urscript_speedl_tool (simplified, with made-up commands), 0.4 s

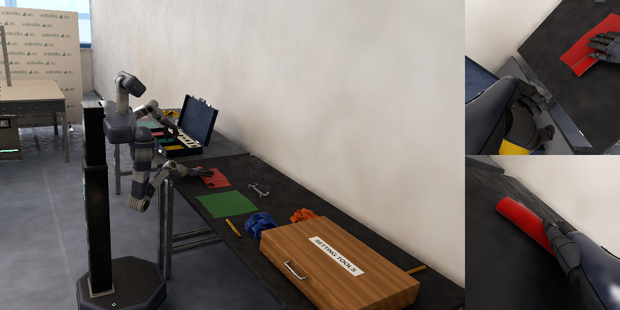R -128 980 2080, 39 90 21, 79 -44 42, 28, tips 55 105 73, 27 143 96, 4 154 102, -18 145 97, -40 121 88. L -330 766 2236, 0 100 1, -95 0 -31, 25, tips 15 -27 124, 21 -66 125, 4 -67 125, -13 -67 121, -28 -69 109. Base. Camera 1799, 3 35 94, 100 -8 0

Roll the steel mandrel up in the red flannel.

right: speedl(in_tool([0.001, 0.023, 0.008, 0.00, 0.00, 0.00]), a=5)
right: rq_move(173)
right: set_thumb([0.000, -0.001, 0.003])
right: set_index([0.000, 0.000, 0.000])
right: set_middle([0.000, 0.000, 0.000])
right: set_ring([0.000, 0.000, 0.000])
right: set_little([-0.003, 0.008, -0.013])
left: speedl(in_tool([0.000, -0.001, 0.000, 0.00, 0.00, 0.00]), a=5)
left: rq_move(189)
left: set_thumb([0.000, 0.000, 0.000])
left: set_index([0.000, 0.000, 0.000])
left: set_middle([0.000, 0.000, 0.000])
left: set_ring([0.000, 0.000, 0.000])
left: set_little([0.000, 0.000, 0.000])
set_base([0.000, 0.000, 0.000])
